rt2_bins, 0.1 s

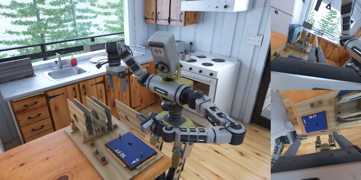R 426 -12 392, 3 14 -99, 0 -99 -14, 110. L 375 97 249, 0 -100 0, -99 0 17, 6. Base. Camera 927 770 802, -56 -71 -42, -77 63 -3

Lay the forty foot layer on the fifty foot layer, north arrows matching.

0 128 128 128 128 128 128 0 137 134 123 128 150 128 255 128 128 128
